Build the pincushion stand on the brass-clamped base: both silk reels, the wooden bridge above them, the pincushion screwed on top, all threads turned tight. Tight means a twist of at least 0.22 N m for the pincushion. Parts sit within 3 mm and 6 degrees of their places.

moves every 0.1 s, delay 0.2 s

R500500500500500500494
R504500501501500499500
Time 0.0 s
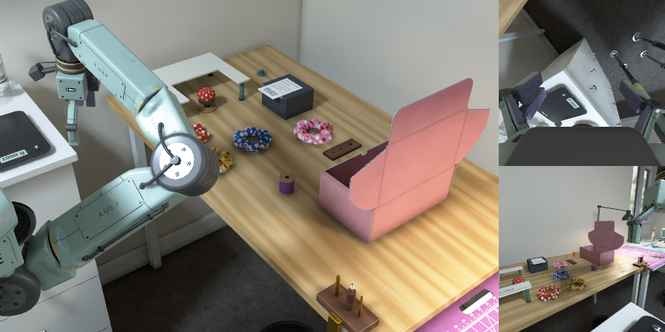C537 R411667508488599511503511401120e474645441

R509500502502499497477
R519500505503498494500
R530500508505498491466
R541501510507497489500
R548502512508495487472
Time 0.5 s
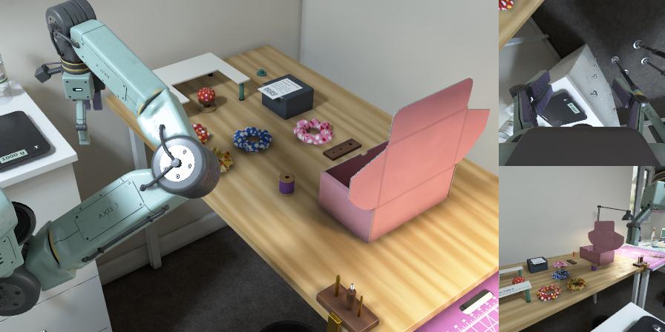C537 R419667510496599515506516401093e475645438

R550505513507495487500
R550510513506495489490
R550516512504495491500
R549522512501495493500
R547525512500496495500e505510485
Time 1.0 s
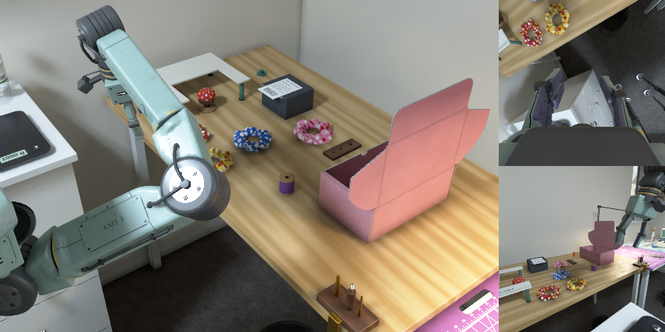C537 R446671516513595527519524405064e480653431

R546526512499496495500e502502483
R546525511499496495500
R546526512499496496500
R547527512499497496500
R545526511499497496500
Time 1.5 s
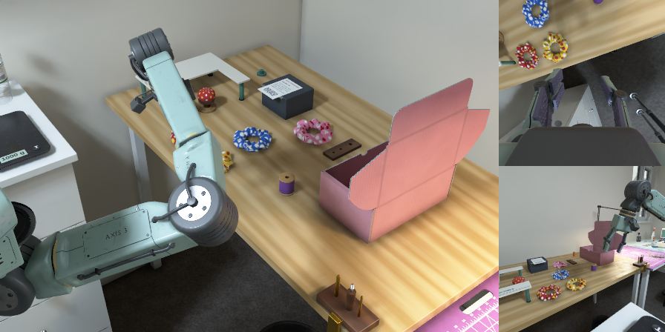C537 R473686523520595526529519406064e482659425

R546525512499497496500
R547526512498497496500
R547527512496497495500
R546526511495498495500
R545526511495498494500
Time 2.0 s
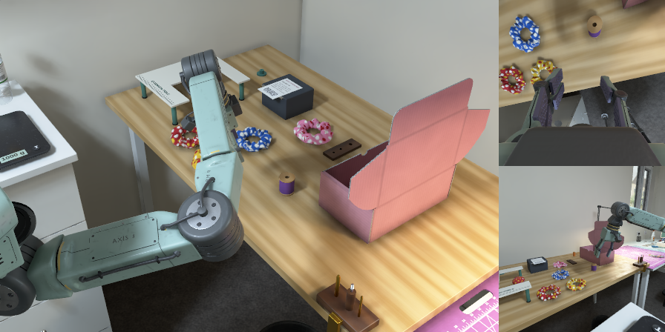C537 R496698528524594522535513407064e484666427

R544526511495498493500
R539525511496499493500
R531523509497500494500
R520519507
R510513504500499498500
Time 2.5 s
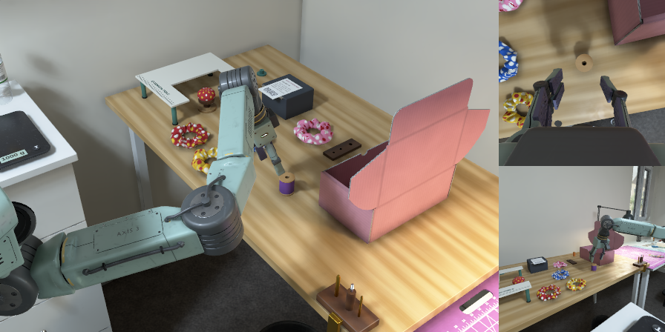C537 R518712533533593514538501408064e484670436

R504507502
hold
hold
R500500500
R502504501
R503510501
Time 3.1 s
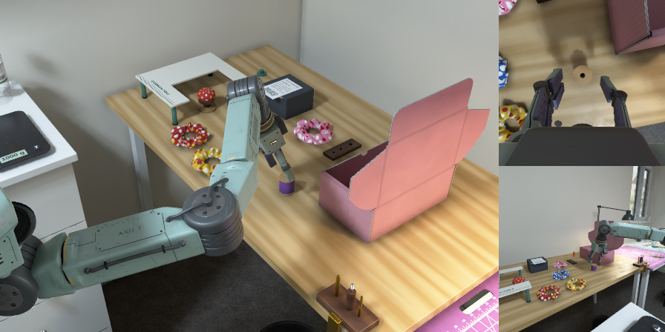C537 R520716534535593515539500408064e484672437

R506518502
R508523502500500500492
R508523503
R507519503500500500488
R505513502
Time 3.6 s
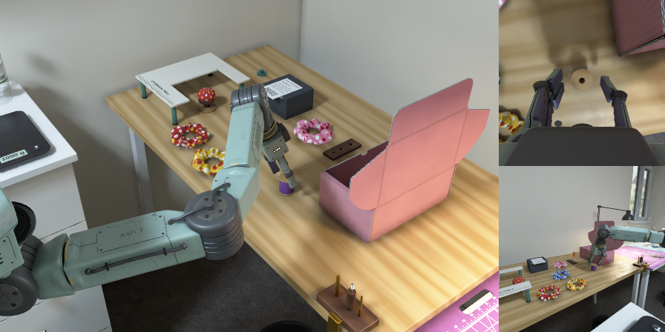C537 R523724535535593515539500408062e485676438

R503507501e501509502
Re500504499
R501501500
hold
R500499500500500500481
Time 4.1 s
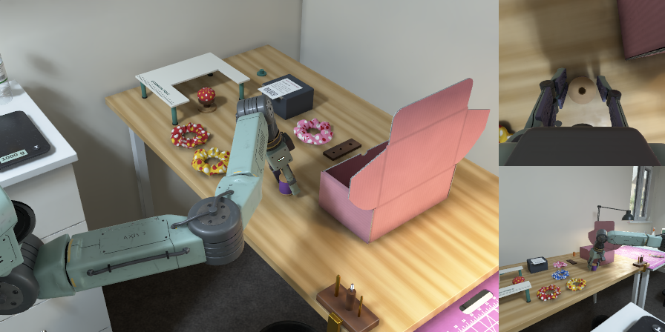C537 R525729535535593515539500408052e485679438

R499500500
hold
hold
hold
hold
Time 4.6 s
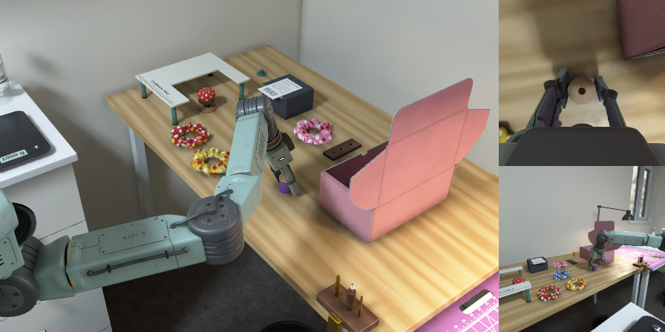C537 R525729536535593514539500408037e485679438

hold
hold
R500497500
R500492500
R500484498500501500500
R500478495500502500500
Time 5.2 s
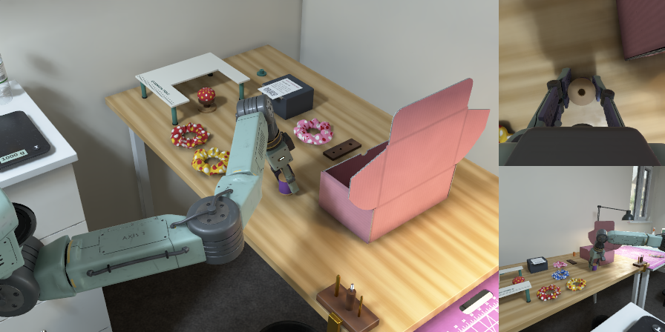C537 R525727535535593514539500408036e485678438

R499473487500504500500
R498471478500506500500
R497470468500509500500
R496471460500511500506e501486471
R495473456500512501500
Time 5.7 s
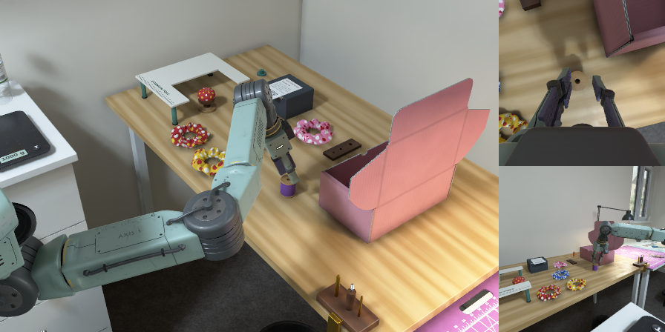C537 R524713526536592512530500405033e485670431

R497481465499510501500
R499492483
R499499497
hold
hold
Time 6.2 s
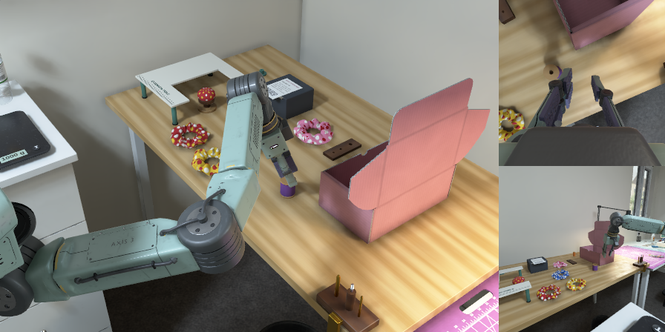C537 R523705513537593506518500402033e484666421

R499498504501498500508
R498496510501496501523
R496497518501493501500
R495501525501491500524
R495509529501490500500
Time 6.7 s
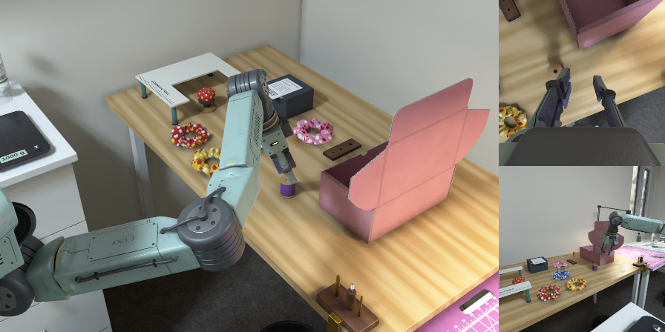C537 R522704517536593510523501403047e484666424

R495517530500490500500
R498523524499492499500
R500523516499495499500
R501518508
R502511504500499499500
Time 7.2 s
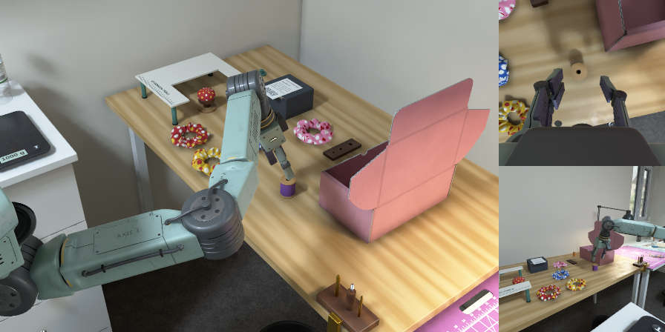C537 R520714530534593514538500407063e485671433

hold
hold
R500500500
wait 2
R502504501
R504509501
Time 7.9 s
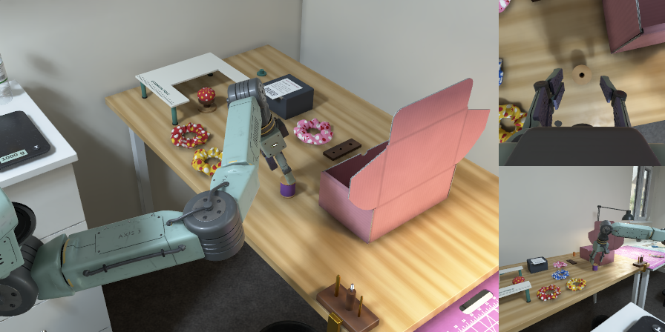C537 R521716531535593514538500408063e485672434

R506517502
R508522503500500500493
R509523504
R507519504501500500488
R504513502
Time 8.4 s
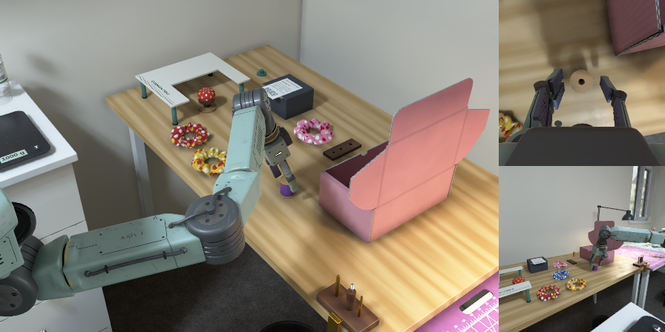C537 R525726533535593514538500408056e485676436

R503507500500500500500
R501503500
hold
R500500500500500500479
hold
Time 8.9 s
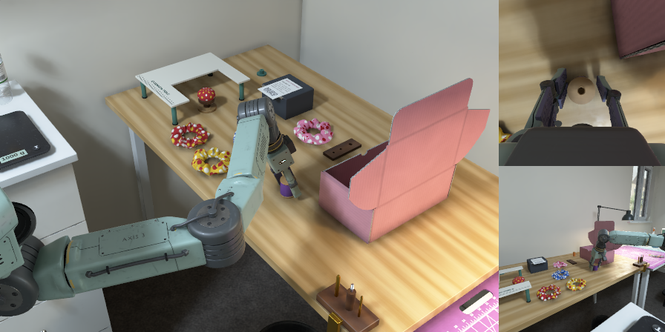C537 R526729533535593514538500408050e485678436

hold
hold
hold
hold
hold
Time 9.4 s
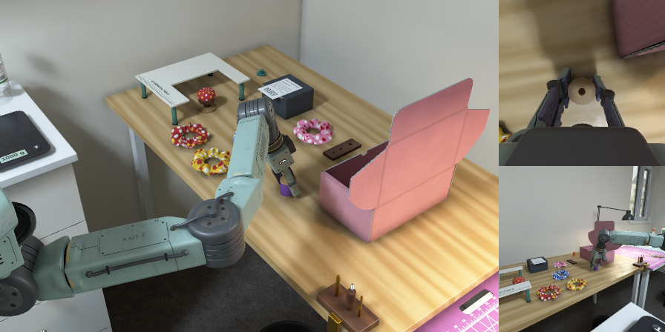C537 R526729533535593514538500408037e485678436

hold
R500497500
R500492500
R500484499
R499478496500501500500
R499473488500504500500e500491492
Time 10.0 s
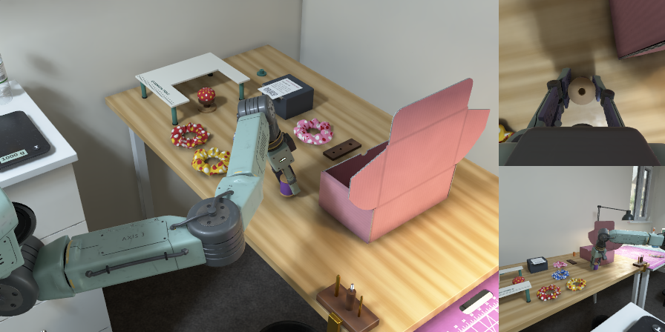C537 R526726533534593514538500408036e485677436

R498472479500506500500e500488484
R498472469500509500500e500485476
R496471462500511500500
R496473457500512500500
R496476455500513501500
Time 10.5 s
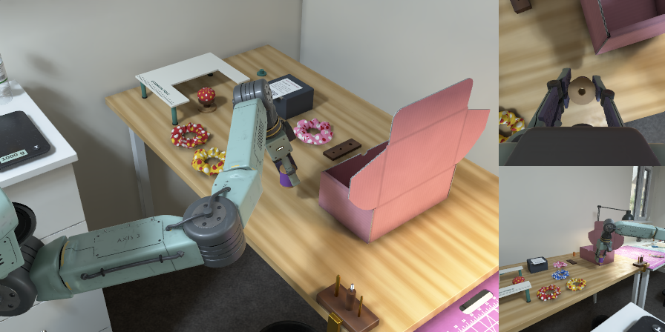C537 R524709518537592510524501403036e485669426

R496480453500514501500
R497485451500514500500
R500492451500514500500
R503496449500515501500
R507497448500516501500
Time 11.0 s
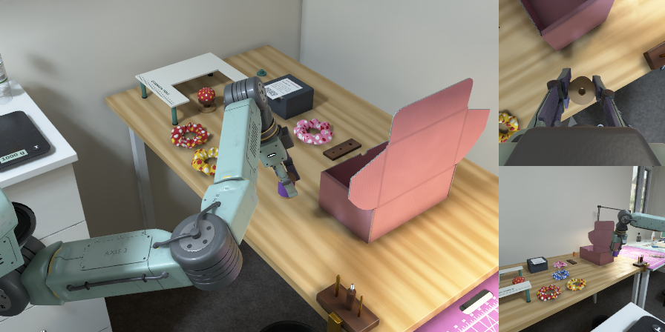C537 R523701492539592501499502400036e482663406

R512498449500516500500e492502469
R518499453500515500500
R524499455500515500500
R531499460500515500500
R536500463500515499500
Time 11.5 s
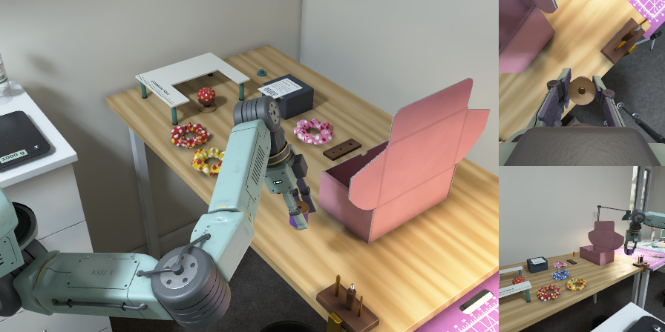C537 R532700466537592491471503404036e478664390

R538501470499514499500
R538502475499513499500
R531505483500510499500
R523507489500508499500
R513507495500504499500
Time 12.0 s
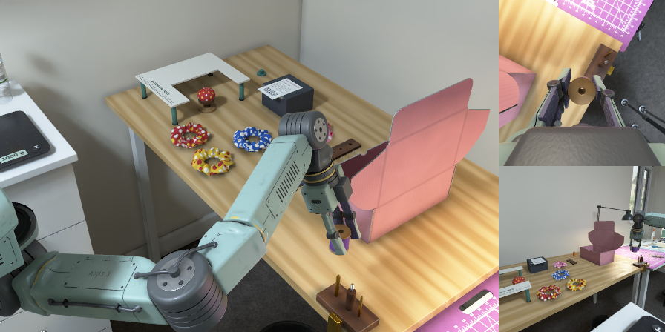C537 R549701452534592483450502413036e478664390

R505506499
R501504499
hold
hold
hold
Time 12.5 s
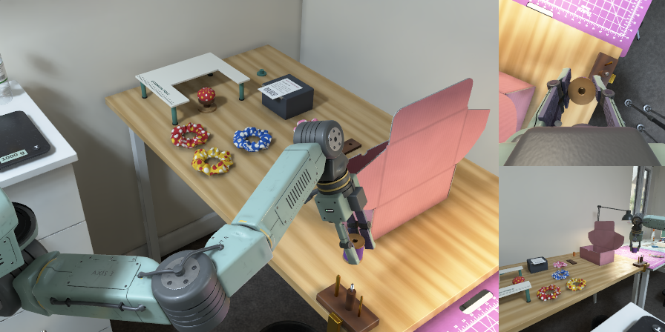C537 R552704451535592482447503415036e478665391

R497500498
R493502494
R488503488e495505484
R484505485
R486507488
R490508491
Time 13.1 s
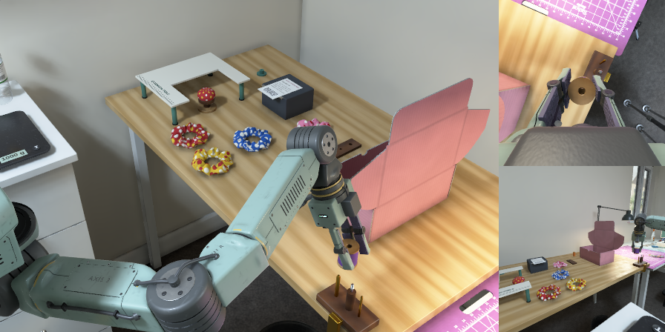C537 R548705447535592482447503415036e476666385

R495509496500501501500
R499510499
R500513500
R500517500
R500522500
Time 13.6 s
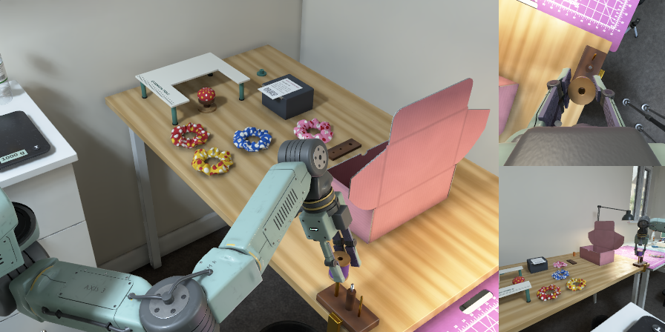C537 R545710444534592481447503415036e475669381

R500525500
R500523500
R500519500
R500513500
R500507500
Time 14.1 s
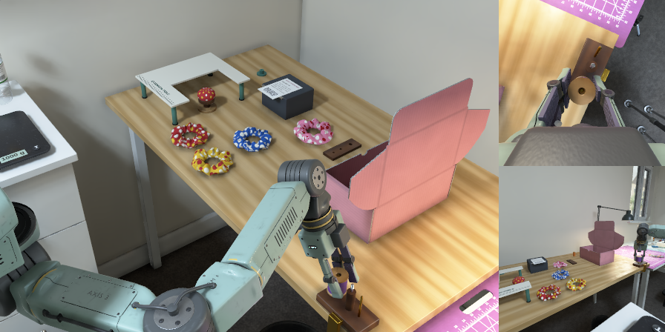C537 R545722444534592481447503415036e475674380

R500503500
hold
hold
R500500500500500500517
hold
hold
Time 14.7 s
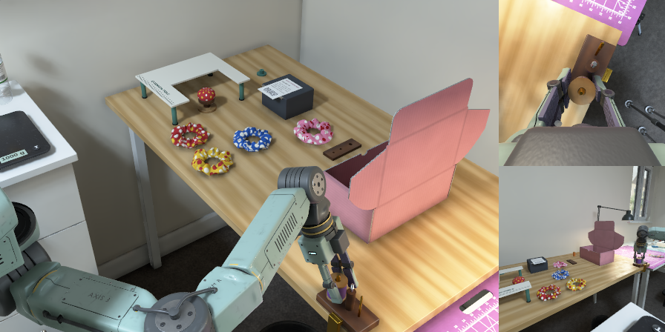C537 R545724444534592482447503415036e475675380

hold
hold
hold
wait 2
R500496500
R500491500
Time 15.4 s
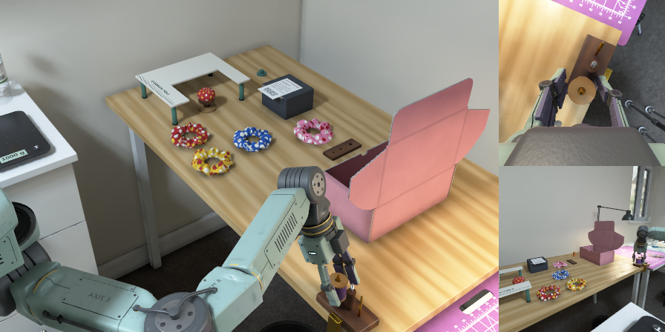C537 R545724444534592482447503415054e475675380

R500482500
R499474500e499490502
R498468502e499488503
R496468505501499500500
R489470511504497500500
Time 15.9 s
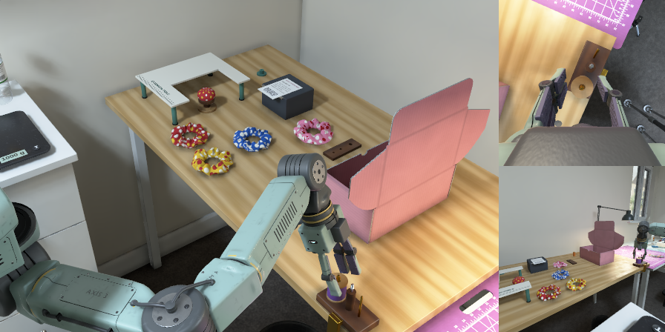C537 R545713444534592482447503415054e475671381

R482475519507496500500
R478481530510494501500
R477486539512493502497
R482488546512493502500
R491489549511493501500
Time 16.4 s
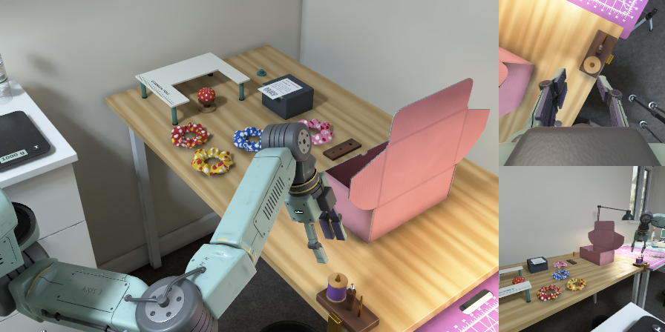C537 R535701457534594498454515412052e475668381

R504490549507494501500
R513490550504494500500
R521491548500496499500
R526492546495497498500
R529495545490498498500
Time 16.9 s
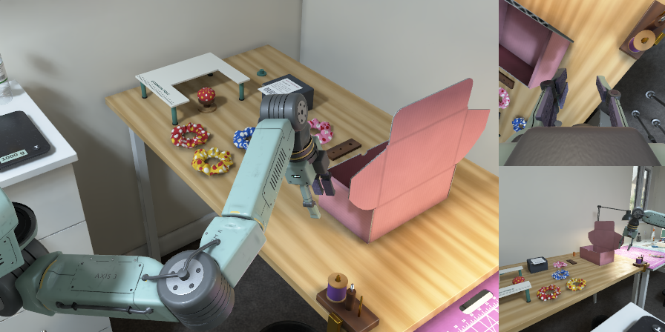C537 R538695484533594512464524410051e481666399

R528497544487499497500
R523498540487500497500
R518499535488501497500
R512500525490501497500
R507499516493501497500
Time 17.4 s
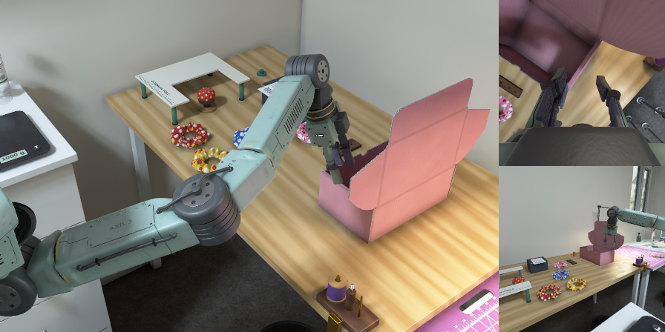C537 R552694506534594492465505406051e481660439

hold
R501499501
hold
hold
hold
